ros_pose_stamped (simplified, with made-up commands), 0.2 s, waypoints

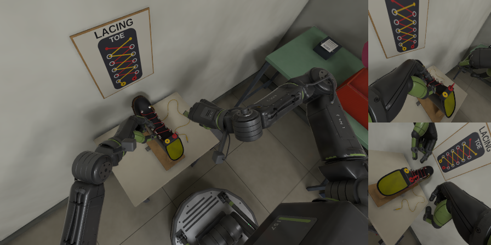R 460 -97 233, 18 -22 -96, 91 40 8, 7, tips 18 31 107, 18 63 108, 6 44 74, -10 40 66, -21 39 59. L 517 50 242, -26 -65 -71, -91 41 -4, 6, tips 15 -32 124, 16 -62 125, 7 -43 74, -10 -40 66, -22 -39 60. Base. Camera 314 154 800, 27 -34 -90, -62 -78 11
right_pose: {position: {x: 0.4595, y: -0.0969, z: 0.2328}, orientation: {x: 0.547, y: 0.825, z: -0.042, w: 0.137}}
right_gripper: {position: 0.0073}
right_thumb: {thumb_x: 0.0176, thumb_y: 0.0310, thumb_z: 0.1066}
right_index: {index_x: 0.0178, index_y: 0.0627, index_z: 0.1080}
right_middle: {middle_x: 0.0065, middle_y: 0.0439, middle_z: 0.0738}
right_ring: {ring_x: -0.0100, ring_y: 0.0403, ring_z: 0.0660}
right_little: {little_x: -0.0213, little_y: 0.0394, little_z: 0.0591}
left_pose: {position: {x: 0.5170, y: 0.0496, z: 0.2423}, orientation: {x: 0.496, y: -0.781, z: 0.223, w: 0.307}}
left_gripper: {position: 0.0057}
left_thumb: {thumb_x: 0.0152, thumb_y: -0.0322, thumb_z: 0.1238}
left_index: {index_x: 0.0157, index_y: -0.0624, index_z: 0.1255}
left_middle: {middle_x: 0.0065, middle_y: -0.0433, middle_z: 0.0743}
left_ring: {ring_x: -0.0098, ring_y: -0.0404, ring_z: 0.0663}
left_little: {little_x: -0.0216, little_y: -0.0393, little_z: 0.0599}
base: {forward: 0.0000, left: 0.0000, turn_left: 0.000}

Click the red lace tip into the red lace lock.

right_pose: {position: {x: 0.4603, y: -0.1022, z: 0.2265}, orientation: {x: 0.578, y: 0.807, z: -0.031, w: 0.118}}
right_gripper: {position: 0.0076}
right_index: {index_x: 0.0173, index_y: 0.0628, index_z: 0.1076}
right_middle: {middle_x: 0.0065, middle_y: 0.0441, middle_z: 0.0731}
right_ring: {ring_x: -0.0100, ring_y: 0.0406, ring_z: 0.0658}
right_little: {little_x: -0.0210, little_y: 0.0393, little_z: 0.0592}
left_pose: {position: {x: 0.5144, y: 0.0420, z: 0.2495}, orientation: {x: 0.494, y: -0.796, z: 0.224, w: 0.267}}
left_gripper: {position: 0.0058}
left_thumb: {thumb_x: 0.0149, thumb_y: -0.0318, thumb_z: 0.1238}
left_index: {index_x: 0.0161, index_y: -0.0625, index_z: 0.1254}
left_middle: {middle_x: 0.0061, middle_y: -0.0433, middle_z: 0.0742}
left_ring: {ring_x: -0.0098, ring_y: -0.0404, ring_z: 0.0659}
left_little: {little_x: -0.0213, little_y: -0.0395, little_z: 0.0596}
